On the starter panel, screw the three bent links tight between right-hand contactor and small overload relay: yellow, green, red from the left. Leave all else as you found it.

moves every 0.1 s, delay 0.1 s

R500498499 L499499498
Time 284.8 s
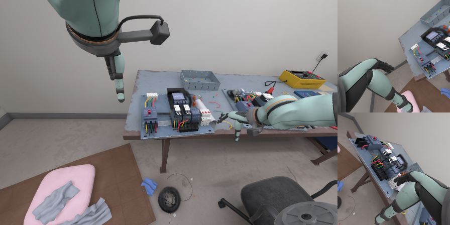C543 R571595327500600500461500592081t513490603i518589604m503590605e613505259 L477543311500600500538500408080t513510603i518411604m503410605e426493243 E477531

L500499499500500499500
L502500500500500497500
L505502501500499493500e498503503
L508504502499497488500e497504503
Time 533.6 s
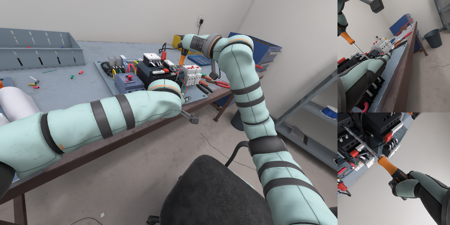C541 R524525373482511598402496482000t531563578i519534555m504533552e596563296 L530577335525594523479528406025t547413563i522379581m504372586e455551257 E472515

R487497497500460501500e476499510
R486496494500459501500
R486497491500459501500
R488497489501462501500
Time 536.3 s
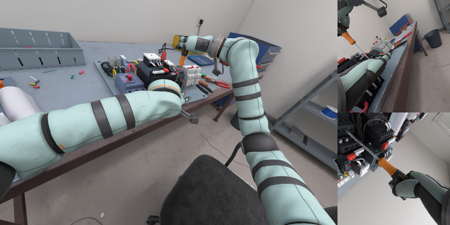C541 R524527374474513596403496474000t531564578i519535557m503534554e592568298 L530578335525594523479528406024t547413563i522379581m504373589e456551257 E472515

R513502496503544500500e477517504
R510501495503536501500i497500495m503499498e472516505
R505501496503520501500i496500493m504498498e482511503
Ri495500491m505498497e493506501
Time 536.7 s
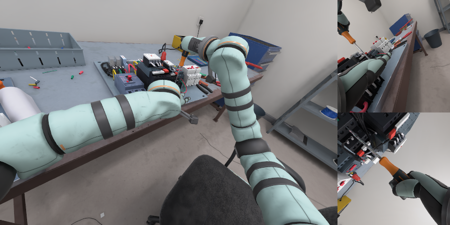C541 R531527373526511596404496526000t531565577i518536557m504534556e585572299 L530578335525594522479528406024t547413563i522379581m504373589e456551257 E472515

R499501498501503500500i496502489m504499495
Rm502501494
Ri499501488m499502493
R500495499501498499500 L498499494
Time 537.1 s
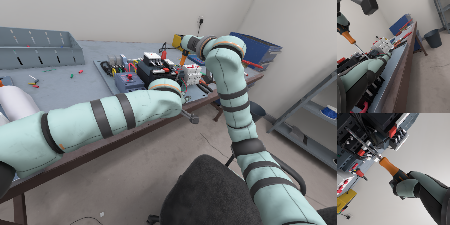C541 R531526372528510595404495529000t531565578i516536557m507532554e585572298 L530577335525594523479528406024t547413563i522379581m504373589e456551257 E472515

R500486499501492499500i503500495m497503499 L496501487
R502481500500485499500i505502495m496505502 L494496479498500501500
R505484505500477499500i505504495m496508503 L494487473492499502500e489488499
R508489510500473499500i505503494m498509501e521486495 L494478471488498504500e495477500
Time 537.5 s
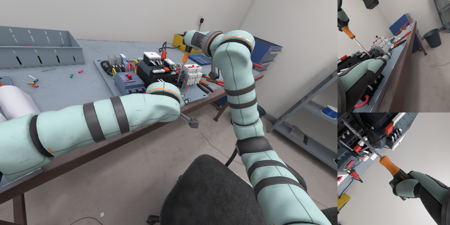C541 R532521373512510599401496513000t531565577i518535556m503533555e592566297 L528576328524595520479525406024t547413563i522379581m504373589e450549256 E472515

R510491513500472500500i503503493m500507498e509488498 L493474470485497505500e499473499
R504492515500471500500i501502492m503504495e492490505 L487469470484496506500
R493493516501472500500 L477464471487495507500
R484496516501472500500 L468462472490494507500
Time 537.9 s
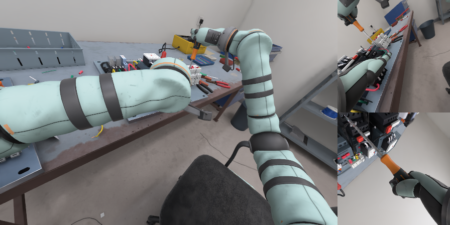C541 R532519380470510595404496471000t531566576i519536555m503537557e590560299 L523566315516599501483504401024t547413563i522379581m504373589e447536255 E472515

R480496516501471500500i497500497m501496496 L461461474492493507500
R482499512501476500500i496500496m501494493 L456463479494493506500
R486503508501485500500i495501495m502494492 L452467486496494505500
R491505505500493499500i497503493m502497491 L448472491499494504500
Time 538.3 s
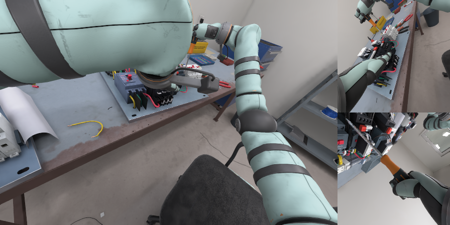C541 R524518386437508577423497437000t531566577i516535556m505531554e573545304 L506550306507599493494494400024t547413563i522379581m504373589e436523250 E472515

R496502501499497499500i499503492m501502493 L446475495500493504500
R499499498t498504496i501502492m499507498 L444476496501493504500
L444476497501494503500
Ri502501498m499505505 L445477496501494503500
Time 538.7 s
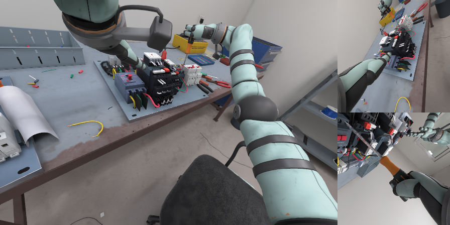C541 R523519387433509574426497433000t531566577i516534555m505531549e571541304 L482540304503600495504495400024t547413563i522379581m504373589e421517241 E472515

R500499497500501500500i503503497m499507507 L444479495500494505500
Ri504504496m499508506 L444482494499494506500
Ri504504495m499509505 L444484493498495506500
Ri503503494m500507500 L444486491498495507500
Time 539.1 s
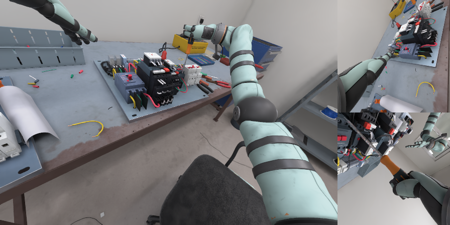C541 R523519388434509574425497434000t531566576i518535556m504536557e571542304 L458532302497600494513495401024t547413563i522379581m504373589e411514232 E472515

Ri502502492m501503496 L444487490498495508500
L444488490497495508500
L444488490496495508500
Ri498500497 L444488490497495508500
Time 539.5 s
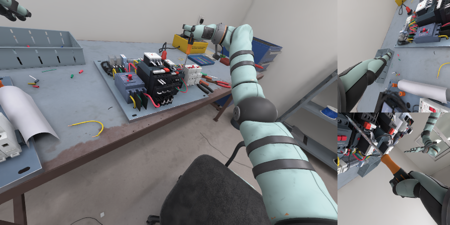C541 R523519388434509574425497434000t531566576i519535555m505537558e571542304 L433527299487599490521493402024t547413563i522379581m504373589e405513224 E472515

Ri497500495 L444488490497495508500
Ri496501494 L456490491497496507500
Ri497502492 L480494495
Ri499503492 L496498498
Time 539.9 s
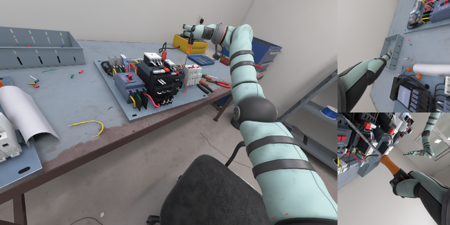C541 R523519388434509574425497434000t531566576i516535556m505537557e572542305 L412523295478596484527491404024t547413563i522379581m504373589e402513219 E472515

Ri501502491
hold
hold
hold
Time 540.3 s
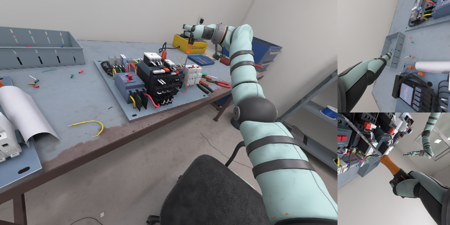C541 R523519388434509574425497434000t531566576i516534555m505537557e572542304 L412523295477596484528491404024t547413563i522379581m504373589e402513219 E472515

R500498496 L502498499
hold
L501499499
hold
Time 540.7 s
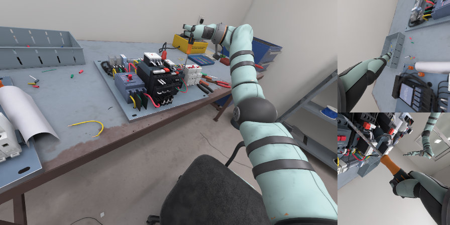C541 R523519387434509574425497434000t531566576i516534555m505537557e572542304 L412523295477596484528491404024t547413563i522379581m504373589e402513219 E472515

hold
R501499498503500504500
R501500499505500507500
R501500499504500505500
hold
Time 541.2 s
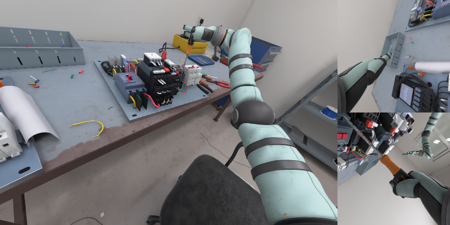C541 R523520388433501575425495434000t531566576i516534555m505537557e572546305 L412523295477596484528491404024t547413563i522379581m504373589e402513220 E472515

hold
hold
R499499497
R499500497
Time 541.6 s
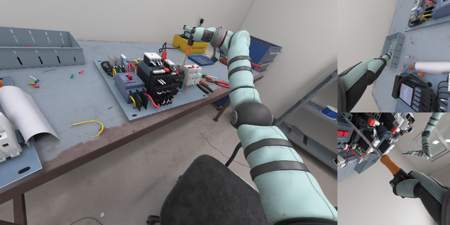C541 R523520388433500575426495433000t531566576i516534555m505537557e572546305 L412523295477596484528491404024t547413563i522379581m504373589e402513220 E472515

R499500497
R500500497
hold
hold
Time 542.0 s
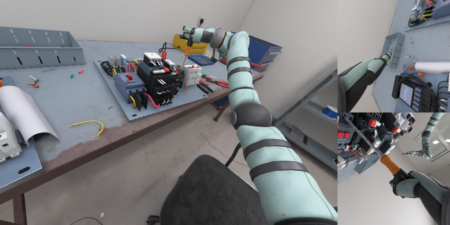C541 R523520388433500575426495433000t531566576i516534555m505537557e572547305 L412523295477596484528491404024t547413563i522379581m504373589e402513220 E472515

hold
R500500497
R500501497
R500502497
R500502497
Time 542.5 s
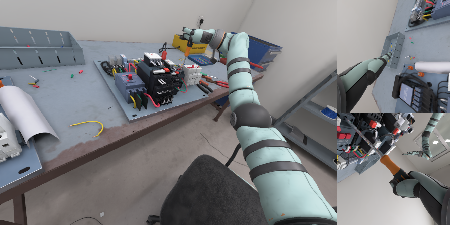C541 R523521388433500575426495433000t531566576i516534555m505537557e572548305 L412523295477596484528491404024t547413563i522379581m504373589e402513220 E472515

hold
hold
R505503502500514500500i502502498
R509503504500528500500i503503498
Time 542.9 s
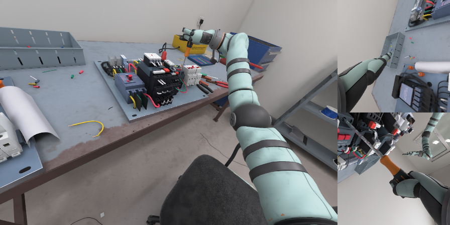C541 R524521389440502580420496440000t531566576i516534555m505537557e575552305 L412523296478596484528491404024t547413563i522379581m504373589e402513220 E472515

R512504503501533500500i504504497
R513504502501536501500i503504495
R513504500502538501500i503503494
R511504497503538500500i502502492
